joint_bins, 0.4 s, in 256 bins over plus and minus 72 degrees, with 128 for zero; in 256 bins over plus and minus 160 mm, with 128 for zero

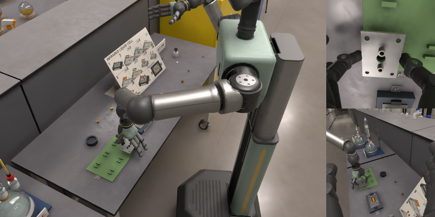R joints -14 44 69 134 -72 34 171, 401 -340 495, 66 74 -7, 74 -67 -5, 126, tips 0 -75 145, 23 74 147, 0 74 147, -23 74 147. L joints 89 19 -119 90 -61 0 -43, 519 103 40, -1 0 -100, 92 -39 0, 51, tips 0 36 145, 23 -78 145, 0 -33 146, -23 -78 145. Torso joints 793. Base. Camera 284 1030 1146, 6 -74 -67, -100 -8 0

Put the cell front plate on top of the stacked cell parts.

128 128 128 128 128 128 128 255 128 128 128 128 128 128 128 128 128 128 128 128 132 123 133 131 121 131 136 72 128 128 128 128 128 128 128 128 128 128 128 128 128 128 128 128
